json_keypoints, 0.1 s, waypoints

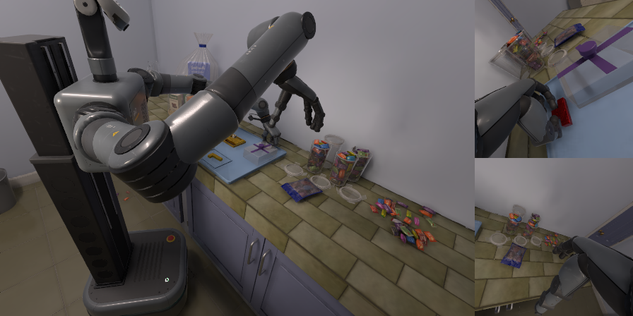R 566 -205 1119, 1 0 -100, 100 0 1, 96, tips 17 -11 123, 29 104 124, 6 105 125, -18 105 121. L 708 274 769, 0 1 -100, -62 79 1, 4, tips 17 -31 108, 25 -59 109, 6 -44 74, -13 -40 67. Base. Camera 304 -714 1345, 19 82 -54, 98 -17 8
{"right": {"points": [565.2, -205.1, 1239.2, 508.2, -205.0, 1118.7, 624.2, -204.8, 1119.7], "thumb": [16.9, -11.0, 122.5], "index": [28.9, 104.1, 124.1], "middle": [5.6, 104.8, 124.6], "ring": [-17.8, 104.7, 121.1]}, "left": {"points": [707.8, 272.4, 889.1, 700.5, 283.3, 769.2, 715.4, 264.3, 769.0], "thumb": [17.3, -30.8, 107.8], "index": [25.0, -59.2, 109.3], "middle": [5.6, -43.9, 74.4], "ring": [-13.1, -40.3, 67.2]}, "base": [0.0, 0.0, 0.000]}

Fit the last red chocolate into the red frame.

{"right": {"points": [566.5, -205.1, 1239.1, 508.5, -205.0, 1119.1, 624.5, -205.0, 1119.1], "thumb": [17.0, -11.3, 123.3], "index": [28.9, 104.0, 124.2], "middle": [5.6, 104.3, 125.1], "ring": [-18.0, 104.8, 121.1]}, "left": {"points": [707.2, 272.3, 888.7, 700.8, 283.0, 768.8, 714.9, 265.3, 768.6], "thumb": [17.3, -31.6, 107.4], "index": [25.2, -58.7, 108.8], "middle": [5.6, -44.1, 74.3], "ring": [-13.1, -40.3, 66.2]}, "base": [0.0, 0.0, 0.001]}
